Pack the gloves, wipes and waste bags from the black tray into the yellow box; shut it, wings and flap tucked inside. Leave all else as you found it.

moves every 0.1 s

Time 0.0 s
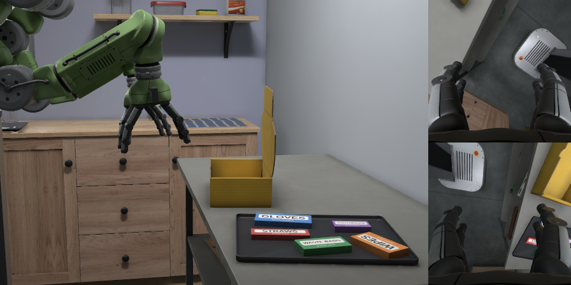C511 R465562557506599513594490534126t518426647i518574647m482574647r482426647e391530541 L448574645515599494426507433126t518574647i518426647m482426647r482574647e370542637

hold
B505498501
B516492503
B530486505
B537482506
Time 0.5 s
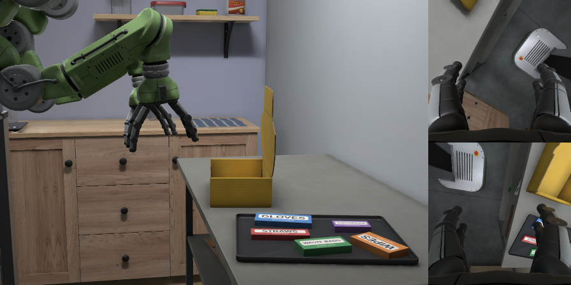C511 R473561556507599513593489535126t518426647i518574647m482574647r482426647e398530539 L455573644516599494427508432126t518574647i518426647m482426647r482574647e376542635

B535483506
B524488504
hold
hold
hold
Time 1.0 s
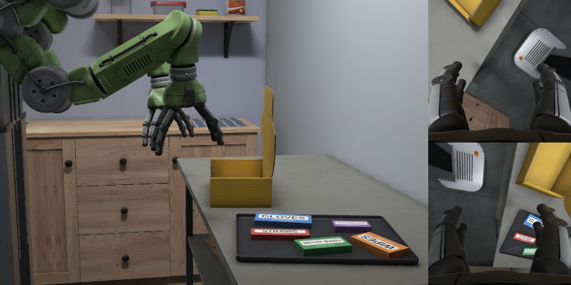C511 R484561554505599513593490536126t518426647i518574647m482574647r482426647e410530536 L465574642515599495428507431126t518574647i518426647m482426647r482574647e386542631

R495498502
hold
hold
hold
hold
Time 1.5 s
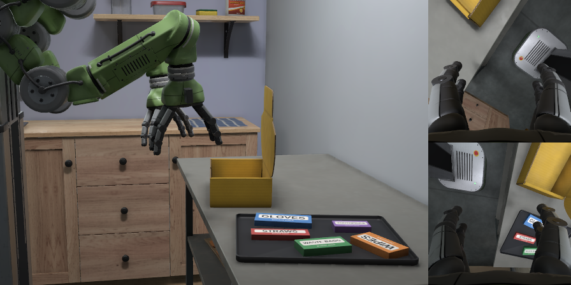C511 R484562554505599513593490536126t518426647i518574647m482574647r482426647e410530536 L466574642514599495428507431126t518574647i518426647m482426647r482574647e386542632

hold
hold
hold
R501504500e501504500 L501504500e501504500
R501512500e500511500 L501512500e500512500
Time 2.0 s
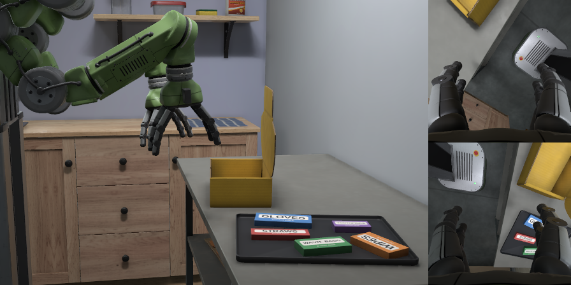C511 R483562554506599513593490536126t518426647i518574647m482574647r482426647e410530536 L465574642515599494428507431126t518574647i518426647m482426647r482574647e386543632

R501518500e500518500 L501518500e500518500
R500519500e500520500 L500519500e500520500
R499515500e500516500 L499515500e500516500
R499508500 L499508500e500509500
hold
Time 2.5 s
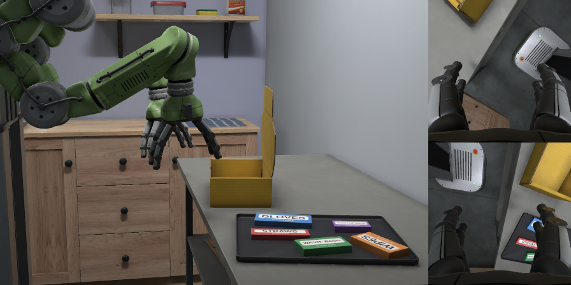C511 R484570554506599513593490536126t518426647i518574647m482574647r482426647e410538536 L465583642515599495428507431126t518574647i518426647m482426647r482574647e386551632

hold
hold
hold
Re502505500
R500500498499500500500t500503500i500497500m500497500r500503500 L500499502501501500500t500497500i500504500m500504500r500496500
R504502490496499499500t500505500i500495500m500495500r500505500e504506501 L502499512507504500500t500491500i500509500m500509500r500491500e501499500
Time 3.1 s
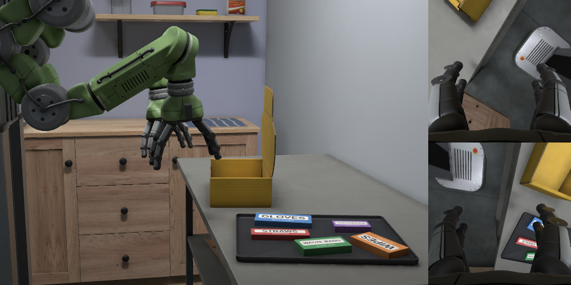C511 R484570553506599512593490536126t518428647i518572647m482572647r482428647e411540537 L465582643515599496427508432126t518572647i518429647m482429647r482571647e387551632

R510504480491499497500 L505498526514508499500t500488500i500512500m500512500r500488500e502495500
R517506468485498495500t500504500i500496500m500496500r500504500 L508496542522513499500t500490500i500511500m500511500r500489500e504496501
R522506458480497494500t500503500i500496500m500496500r500504500 L510492554528518500500t500493500i500511500m500511500r500489500
R524504451477496494500t500503500 L511487560533521503500t500494500i500511500m500511500r500489500
R525500448475495494500t500507502i500488503m500488503r500512503 L510480562536521506500t500495500i500511500m500511500r500489500
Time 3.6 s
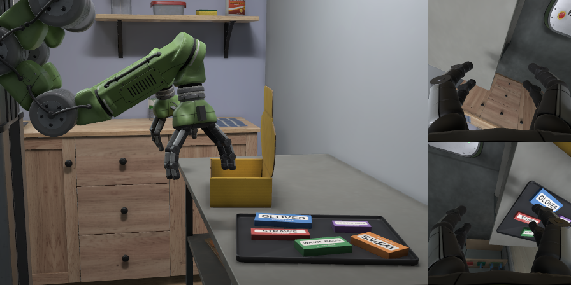C511 R495573532515597481590495544114t518435647i518565647m482565647r482435647e415543537 L470578670517592536411530467094t518557647i518447647m482447647r482553647e389550632

R524496448473494495500t500501500i500500499m500500499r500500499 L509473560537521509500t500494500i500511500m500511500r500489500
R524491449473494496500t500505501i500491501m500491501r500509501 L509467556537521513500t500493500i500511500m500511500r500489500
R524486450472493497500t500513501i500480501m500480501r500520501 L509460552538521517500t500492500i500511500m500511500r500489500
R524482451471492498500t500497499i500505499m500505499r500495499 L508455548538521520500t500491500i500511500m500511500r500489500
R523477453470492499500t500493498 L509451542538519523500t500491500i500505500m500505500r500495500
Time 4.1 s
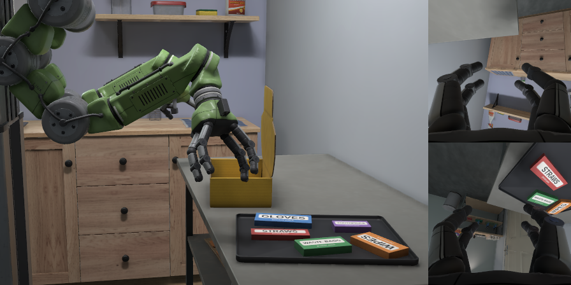C511 R507567507524579444584512552090t518444648i518551649m482551649r482449649e421547538 L474560696518562576402511515068t518546647i518462647m482462647r482538647e393550633

R524472455469492500500 L510447536539517525500t500491500i500504500m500504500r500496500e504497501
R525468460468491502500 L511445528539515528500t500491500
R526465464468490504500 L512445521538513530500t500493499i500514497m500514497r500486497
R528462468467490506500 L515445514538511532500t500498500i500501500m500501500r500499500
R530459474466489508500 L517446507537509533500t500499500
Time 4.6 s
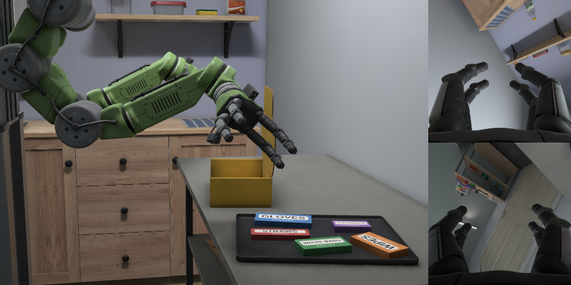C511 R521549485533540414574546549113t518435646i518565647m482565647r482435647e428549538 L481531711522512597420445525047t518534646i518472646m482472646r482528646e396549634

R533458481465488509500 L518449501536507533500i500494501m500494501r500506501
R536458487465488511500 L520452496536505534500
R539459494464488513500 L522455490537502535500
R542461500464487515500 L524459486537501535500
R545467506464487517500 L527465482537499534500
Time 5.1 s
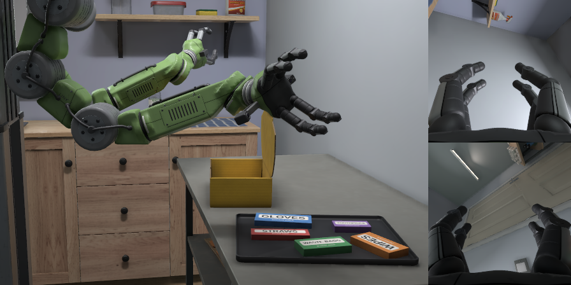C511 R545524480550488414548586516114t518435646i518565647m482565647r482435647e437550537 L494503707538466586478406472052t518534647i518466647m482466647r482534647e399549634

R547472512464487518500 L528470479537498534500
R549480518464487520500 L529476476537497534500e505496501
R550488521466486521500e509499497 L530481475537496533500e504494501
R551496523467486522500 L531487473538495532500
R550504525467486523500 L532493472538494532500
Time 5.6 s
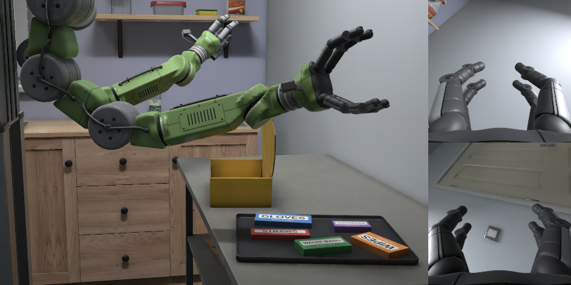C511 R572517491576466445515592464114t518435646i518565647m482565647r482435647e447549535 L512492694560447559532448421052t518534647i518466647m482466647r482534647e402546635

R548514526468486524500 L532499472538494531500
R546522525469485525500 L532504472539494530500
R542529523470484525500 L531511473540495530500
R536536521472484525500 L529516475540495529500
R528539518475485524500 L525519479538496526500
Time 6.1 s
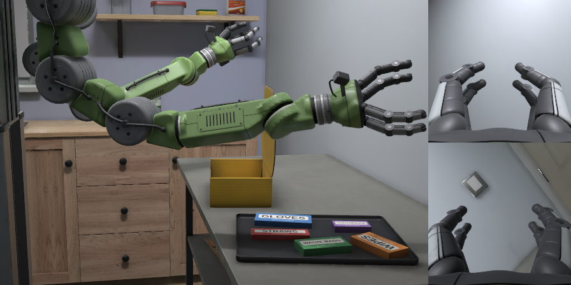C511 R595532504597484483496562421114t518435646i518565647m482565647r482435647e457546530 L529497679583454531548532418052t518534647i518466647m482466647r482534647e406548636

R523539515477486523500 L522520481535496523500
R518543512477485523500 L521524483536497523500
R513549510477483525500 L521530482539498525500
R505554507477481527500 L518535483541500525500
R498554503478480528500 L515539486542502525500
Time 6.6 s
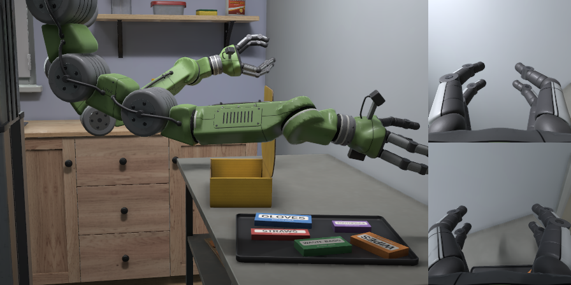C511 R602559510596526510504522402114t518435646i518565647m482565647r482435647e467540525 L541514669598481511522592466052t518534647i518466647m482466647r482534647e414559639

R489553500479479528500 L511542490543504525500
R480550497481478528500 L508545493543505525500
R473546495483477528500 L503547495542507525500
R468540492485477526500 L499547498541509524500
R469530492488480522500 L494547501541512524500
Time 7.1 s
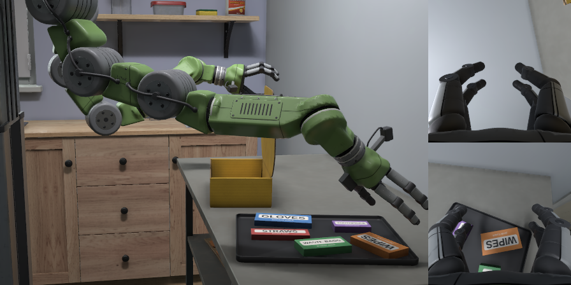C511 R590585507564572527539500408114t518435646i518565647m482565647r482435647e476531517 L544540666597523499480588542052t518534647i518466647m482466647r482534647e417559641

R474520493492485517500 L490548504540515525500
R483510497496491511500 L485546506539517525500
R492503499 L480545509538520525500
L476542511536522525500
L474538512533523524500
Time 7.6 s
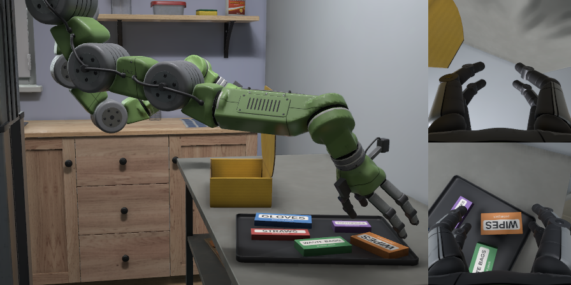C511 R584590506551581529549500413114t518435646i518565647m482565647r482435647e480526515 L534565670576564499478527594052t518534647i518466647m482466647r482534647e421558643

L476530511527520521500
L480522508519516517500
L487512505511510511500
L494504502
hold
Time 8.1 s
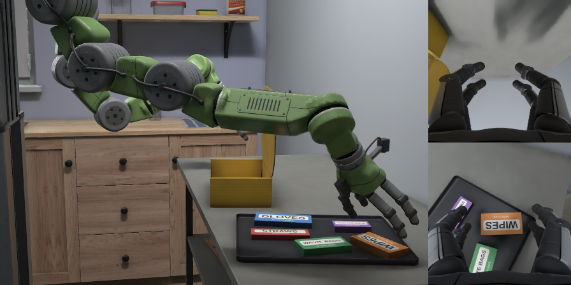C511 R584590506551581529549501413114t518435646i518565647m482565647r482435647e480526515 L527574673561579503496500600052t518534647i518466647m482466647r482534647e423557644

L499500500500500500500
hold
hold
hold
L499499501
R498498501
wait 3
R500505501t500502500i500498500m500498500r500502500
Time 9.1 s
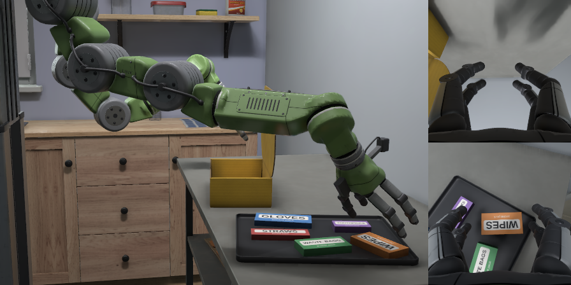C511 R584589506551581529549501413114t518435646i518565647m482565647r482435647e480526515 L527574673561579503496500600052t518534647i518466647m482466647r482534647e423557644

R500511501499499500500t500505501i500495501m500495501r500505501
R500515501t500502500i500499500m500499500r500501500
R501516501t500502501i500497501m500497501r500503501
R500515501t500505501i500492501m500492501r500508501
R500512501t500500501i500499500m500499500r500501500
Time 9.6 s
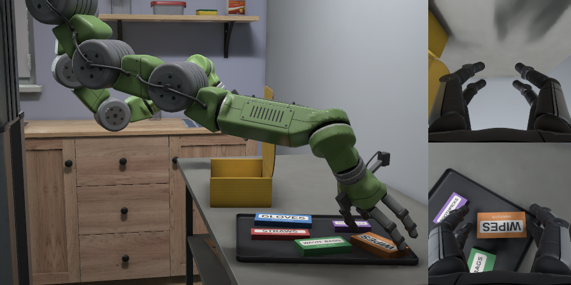C511 R584597506550581529550500413104t518440647i518560648m482560648r482440648e482527514 L527574673561579503496500600052t518534647i518466647m482466647r482534647e423557644

R500510501t500498499i500503499m500503499r500497499
R499509502m500504499
Re502503500
Rt500499500
hold
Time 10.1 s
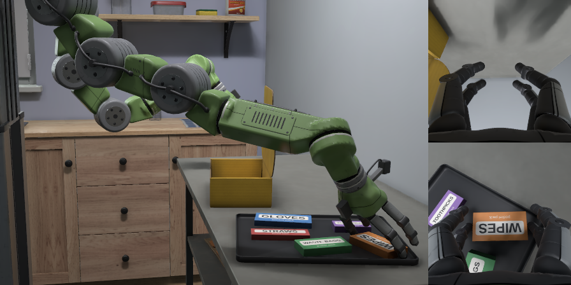C511 R585600506551581529550500413108t518438647i518562647m482563647r482438647e484527514 L527574673561579503496500600052t518534647i518466647m482466647r482534647e423557644

hold
R499501501t500504500i500498500m500497500r500502500
R499502501t500510500i500492500m500492500r500508500
Rt500512500i500489500m500488500r500512500
R498502501i500489500m500487500r500513500
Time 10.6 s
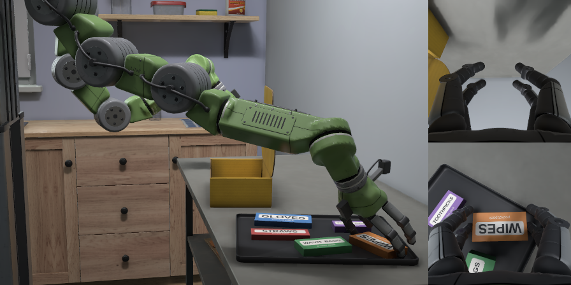C511 R585600506551581529550500413089t518448647i518554647m482558646r482441646e484527514 L526574673561579503496500600052t518534647i518466647m482466647r482534647e424557644

Rt500505500i500490500m500499501r500501501
Rt500503500i500496500m500500501r500500501
R498501501t500504500i500496500
R498499501t500494500m500495501r500505501
R498494503t500497500i500492500m500489501r500511501
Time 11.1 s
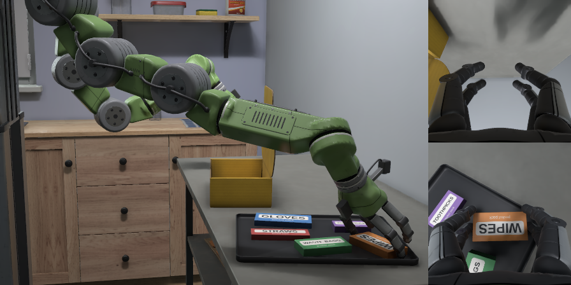C511 R585600506550581529550500413080t518449647i518546647m482558647r482442647e484527514 L527574673561579503496500600052t518534647i518466647m482466647r482534647e424557644

R498488505t500502500i500488499m500484501r500516501
R499480507
R498476508m500485501
R498479508i500498500
R499485506
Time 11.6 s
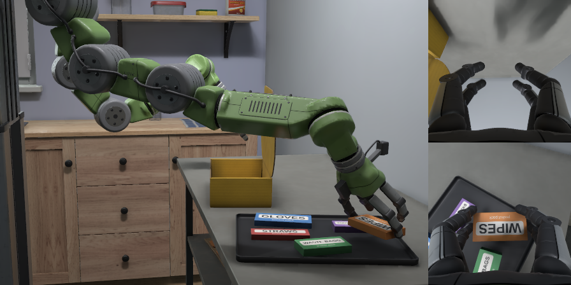C511 R585591510551581529550500413065t518453647i518535646m482557647r482443647e481527516 L526574673561579503496500600052t518534647i518466647m482466647r482534647e423557644

R500492503
hold
hold
hold
hold
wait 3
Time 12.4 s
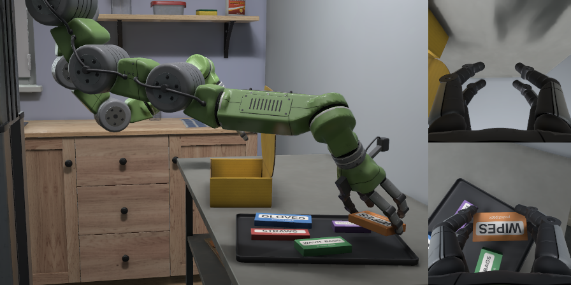C511 R585590510551581529550500413065t518453647i518535646m482557647r482443647e481527517 L527574673561579503496500600052t518534647i518466647m482466647r482534647e423557644

B493506494
B481515484
B470526474
B463531469
B462532468
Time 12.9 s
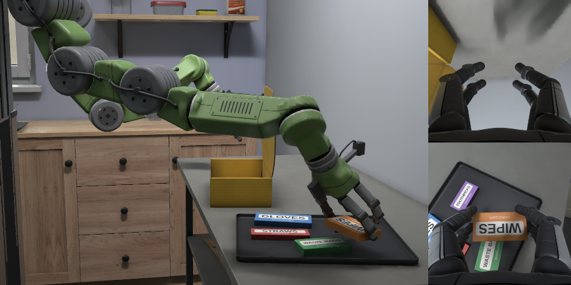C511 R568590504552581526544500410065t518453647i518535646m482557647r482443647e463527518 L520574671561579499502500600052t518534647i518466647m482466647r482534647e415557649

B467527472
B479518481
B492507492
hold
R504505497
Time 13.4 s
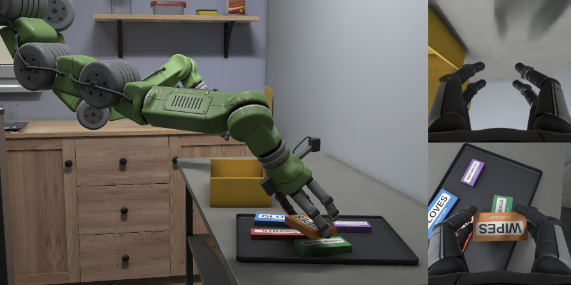C511 R551590501554581522539500408065t518453647i518535646m482557647r482443647e449527520 L513574670561579495508500600052t518534647i518466647m482466647r482534647e408557654

hold
hold
hold
hold
hold
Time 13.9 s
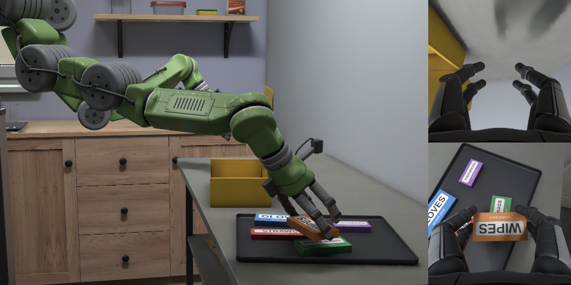C511 R551589501554581522539500408065t518453647i518535646m482557647r482443647e449527520 L513574670562579495508500600052t518534647i518466647m482466647r482534647e408557654

hold
hold
hold
hold
hold
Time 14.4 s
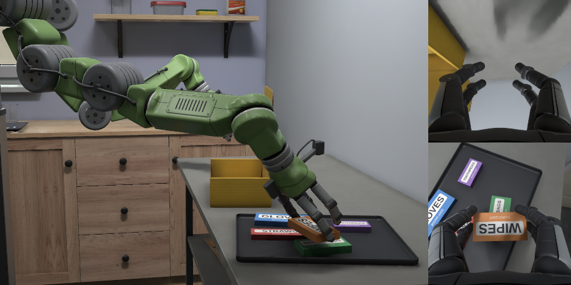C511 R552590501554581523539500408065t518453647i518535646m482557647r482443647e449527520 L514574669561579495508500600052t518534647i518466647m482466647r482534647e408557654

hold
hold
hold
hold
hold
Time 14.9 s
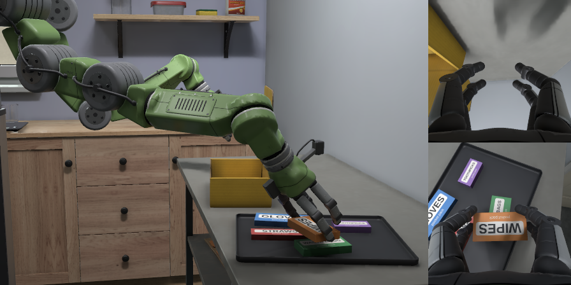C511 R552590501554581523539500408065t518453647i518535646m482557647r482443647e449527520 L514574669561579495508500600052t518534647i518466647m482466647r482534647e408557654

R491496510500501500500
R483493520500503500500
R474490532500504500500
R469486540500505500500
R465486543500505500500
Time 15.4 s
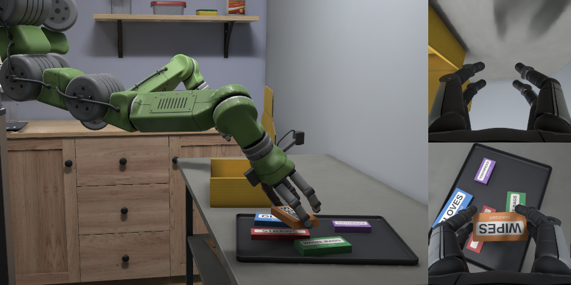C511 R542586512555581519533500406065t518453647i518535646m482557647r482443647e436534530 L514574669561579495508500600052t518534647i518466647m482466647r482534647e408557654

R464486544500505500500
R464487544501505500500
R465487544501506500500
R466487544500506500500
R468488545500505501500
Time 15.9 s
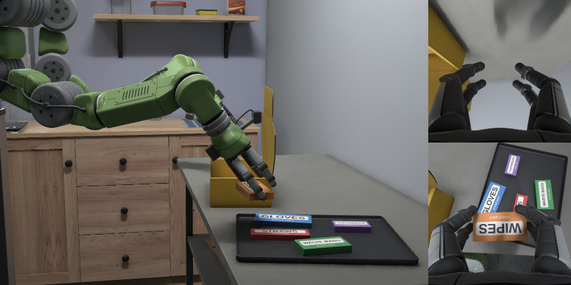C511 R525580533557581514524499403065t518453647i518535646m482557647r482443647e412539544 L514574670561579495508500600052t518534647i518466647m482466647r482534647e408557654

R476491548501505501500
R485495551501505500500
R494499554500505500500
R501501556500505500500
R503502557501506500500e510501511
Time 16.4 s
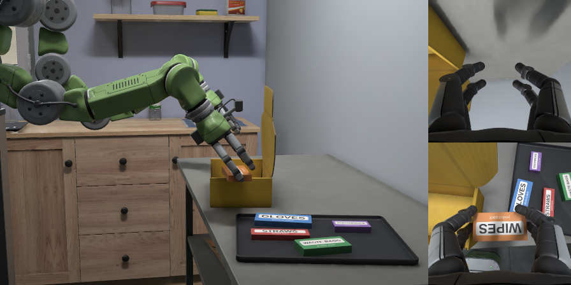C511 R517577562558581507513499401065t518453647i518534646m482557647r482443647e404538550 L514574670561579495508500600052t518534647i518466647m482466647r482534647e408557654

R503501557501506500500e513501513
R503501557501505500500e516499515
R503501556501505500500e518498518 Le501499500
R503505552500505500500
R504509546500504500500
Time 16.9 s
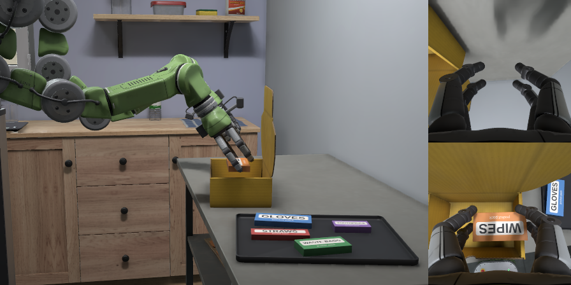C511 R519579592558581501502499400065t518453647i518534646m482557647r482443647e413538559 L514574670561579495508500600052t518534647i518466647m482466647r482534647e408558654

R504519534501502500500
R504528522
R504533512
R504533508
R503528505
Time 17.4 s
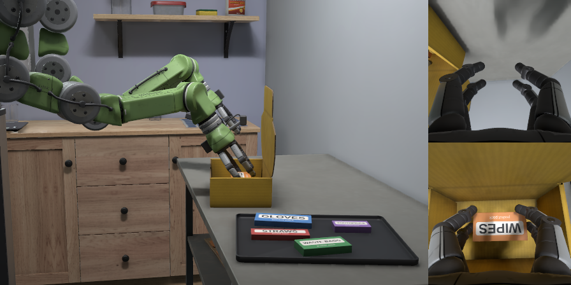C511 R521593604558581500500500400065t518453647i518534646m482557647r482443647e418540565 L514574670561579495508500600052t518534647i518466647m482466647r482534647e408558654

R502521502
R500513500
R500508499
hold
hold
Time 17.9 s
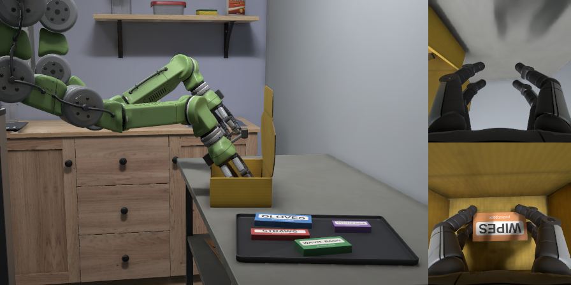C511 R522601605558581500500500400065t518453647i518534646m482557647r482443647e420542566 L514574670561579495508500600052t518534647i518466647m482466647r482534647e408558654

hold
hold
hold
R498499499
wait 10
R499499499
R499498499t500496500i500506501m500490501r500510501
Rt500488500i500519502m500500501r500500501
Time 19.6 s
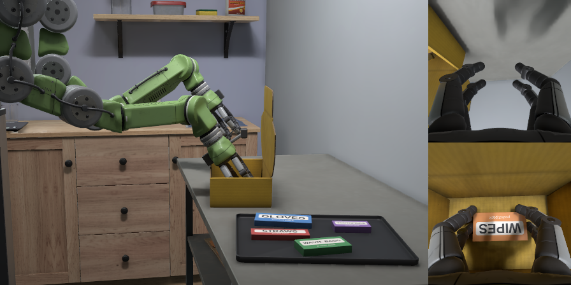C511 R522600605558581500500500400067t518452647i518536646m482557647r482443647e419542565 L514574670561579495508500600052t518534647i518466647m482466647r482534647e408558654

R499498499t500483500i500530501m500509500r500491500
R499497499i500526499m500510500r500490500
R499494499t500491499m500509499r500492499
R498487498m500504500
R496479497t500497500m500501500r500499500
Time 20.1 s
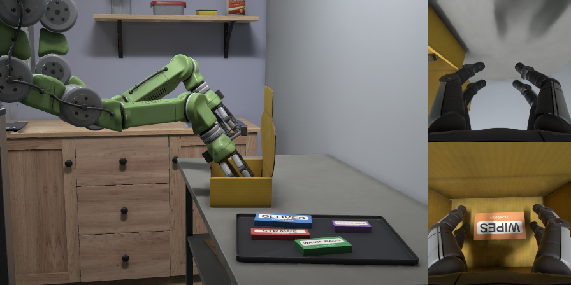C511 R522599605558581500500500400116t518434647i518566647m482567647r482433647e419542565 L514574670561579495508500600052t518534647i518466647m482466647r482534647e408558654

R493468495
R491461493
R492462486
R493468477
R495480464500499500500
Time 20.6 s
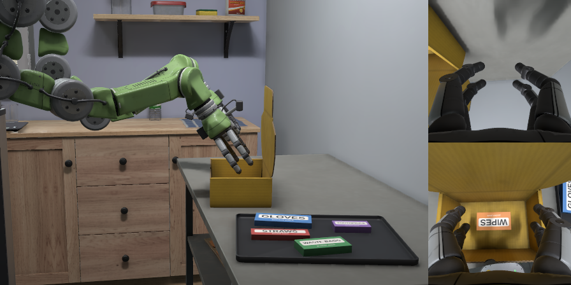C511 R518580599558581501501500400119t518432647i518567647m482568647r482432647e414538561 L514574670561579495508500600052t518534647i518466647m482466647r482534647e408558654

R496491454500498500500
R496497448499497500500
R497498446499497500500
R497498445500497500500
R498499446500498500500
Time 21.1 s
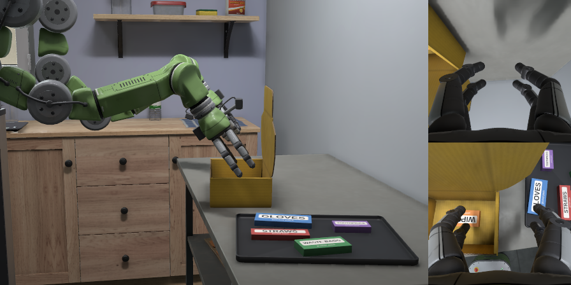C511 R517577572558581504506500400119t518432647i518567647m482568647r482432647e406539552 L514574670561579495508500600052t518534647i518466647m482466647r482534647e408558654

R500500448500498500500
R504501449499498500500
R513503451499497500500
R522506455500497500500
R529507457500498500500
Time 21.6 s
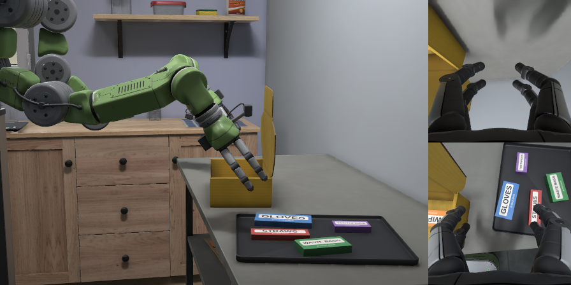C511 R523579546558581507511501401119t518432647i518567647m482568647r482432647e410539547 L514574670561579495508500600052t518534647i518466647m482466647r482534647e408558654

R531508458499498500500
R531508458499497499500
R531508459500497499500
R532507459500498499500
R532507459499498500500
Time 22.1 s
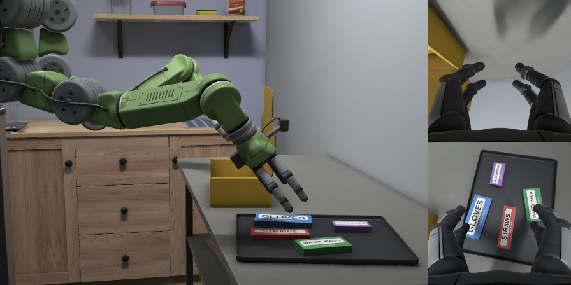C511 R540583523558581510517501401119t518432647i518567647m482568647r482432647e430536538 L514574670561579495508500600052t518534647i518466647m482466647r482534647e408558654

R531508459499498500500
R530508461500498499500
R524506469500498499500
R517503479
R508501490
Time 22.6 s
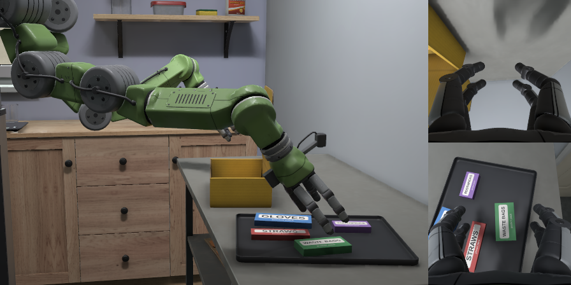C511 R554587506557581513520501402119t518432647i518567647m482568647r482432647e447528526 L514574669561579495508500600052t518534647i518466647m482466647r482534647e408558654

R502499498499500500500
hold
hold
hold
hold
hold
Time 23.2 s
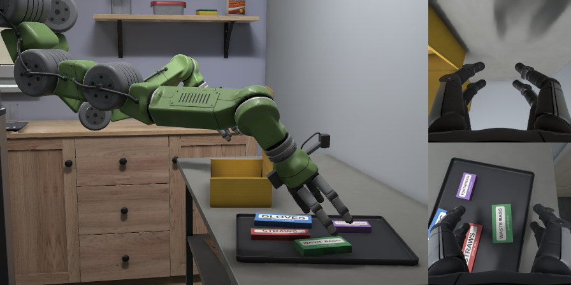C511 R556588504557581512521500402119t518432647i518567647m482568647r482432647e448527526 L514574669561579495508500600052t518534647i518466647m482466647r482534647e408558654

R499499502
hold
hold
hold
R499500500t500507500i500494500m500495500r500506500
R499501500t500512500i500489500m500489500r500511500
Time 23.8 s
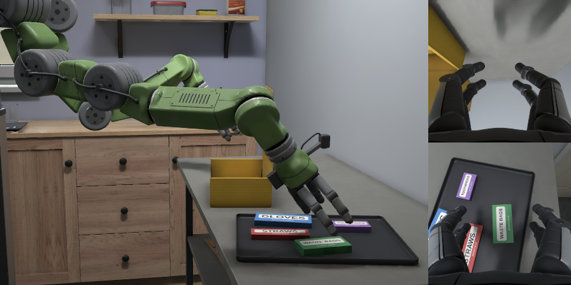C511 R556588505557581512521500402115t518434647i518566647m482566647r482434647e448527526 L514574669561579495508500600052t518534647i518466647m482466647r482534647e408558654

R499502500t500511500i500488500m500489500r500512500
R499502500500499499500t500507500i500488500m500489500r500511500
R499502500t500504500i500488500m500489500r500512500
R499502500t500504500i500488500m500489500r500512500
R500502500t500506500i500488500m500489500r500512500
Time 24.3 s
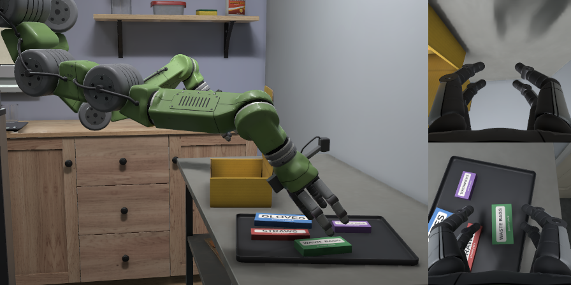C511 R556590504558581513521500402081t518448647i518545647m482547647r482455647e448528525 L514574669561579495508500600052t518534647i518466647m482466647r482534647e408558654

R500502500t500508500i500488500m500489500r500512500
R499502500t500509500i500488500m500488500r500512500
R499502499500499500500t500509500i500495500m500489500r500505500
R499502499t500508500i500495500m500495500r500505500
R500502499t500510500m500496500
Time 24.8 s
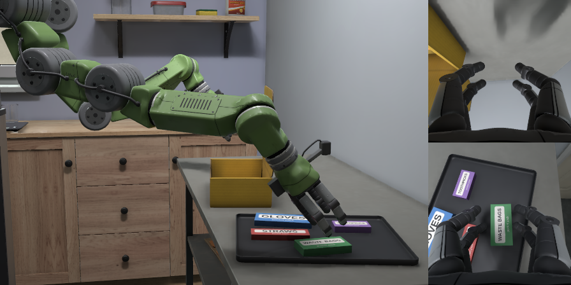C511 R556591504558581513522500403055t518462647i518533647m482533647r482467647e449528525 L514574669561579495508500600052t518534647i518466647m482466647r482534647e408558654

R499503500t500502499i500495499m500495499r500505499
R499502500t500505499i500490498m500489498r500511498
R499502500t500504500i500501500m500499500r500501500
R500503500t500505500i500498500m500498500r500503500
R500506500t500502500i500505501m500505501r500495501
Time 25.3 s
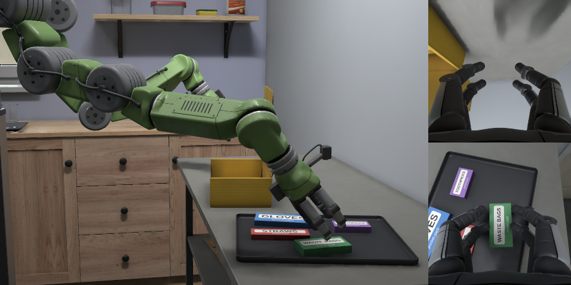C511 R557593504558581513522500403043t518469646i518528646m482527646r482473646e450528524 L514574669561579495508500600052t518534647i518466647m482466647r482534647e408558654

R501510501500499500500
R501510501
R501508501
hold
hold
